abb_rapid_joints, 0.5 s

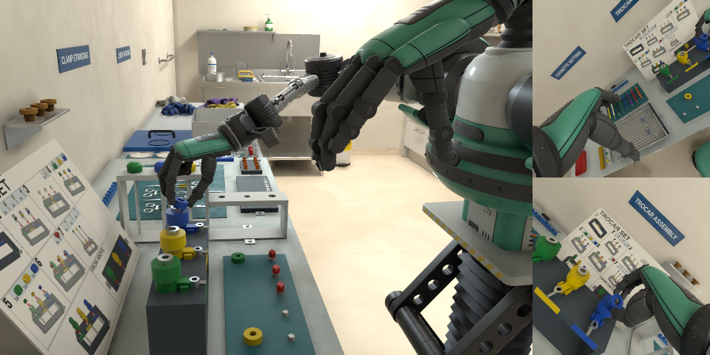R joints 89 56 -97 117 29 -49 71, 549 -115 186, 37 8 -92, 89 27 38, 21, tips 14 21 124, 24 58 126, 6 57 126, -10 43 56, -22 42 51. L joints 90 90 -44 138 95 -94 48, 324 275 378, 0 0 -100, -100 0 0, 96, tips 15 12 123, 21 -106 124, 4 -106 125, -13 -107 122, -28 -104 102. Torso joints 344. Base. Camera 476 653 483, -11 -94 -32, -99 11 2
T_ROB_R: MoveAbsJ [89.4,55.7,-97.2,117.0,28.5,-49.1,70.5], vmax, fine, tool0;
T_ROB_R: g_MoveTo 21.2;
T_ROB_R: Set_thumb [13.7,21.3,124.4];
T_ROB_R: Set_index [24.5,58.3,125.7];
T_ROB_R: Set_middle [6.1,56.7,126.0];
T_ROB_R: Set_ring [-10.2,42.8,55.7];
T_ROB_R: Set_little [-21.9,42.0,51.1];
T_ROB_L: MoveAbsJ [89.6,89.9,-44.3,137.6,94.7,-94.3,48.0], vmax, fine, tool0;
T_ROB_L: g_MoveTo 96.0;
T_ROB_L: Set_thumb [15.1,12.0,123.1];
T_ROB_L: Set_index [21.1,-105.7,124.2];
T_ROB_L: Set_middle [4.0,-106.2,125.3];
T_ROB_L: Set_ring [-12.5,-106.9,121.5];
T_ROB_L: Set_little [-28.1,-104.4,102.2];
Set_torso [344.2];
Set_base [0.0,0.0,0.0];

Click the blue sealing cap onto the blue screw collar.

T_ROB_R: MoveAbsJ [95.6,47.8,-98.1,105.4,55.8,-54.5,54.0], vmax, fine, tool0;
T_ROB_R: g_MoveTo 6.1;
T_ROB_R: Set_thumb [16.2,34.3,121.9];
T_ROB_R: Set_index [23.2,52.5,123.7];
T_ROB_R: Set_middle [5.9,51.6,123.6];
T_ROB_R: Set_ring [-10.6,42.2,56.2];
T_ROB_R: Set_little [-21.4,41.5,51.5];
T_ROB_L: MoveAbsJ [89.7,89.7,-44.2,137.5,94.7,-94.5,48.0], vmax, fine, tool0;
Set_torso [343.4];
Set_base [0.0,0.1,0.0];
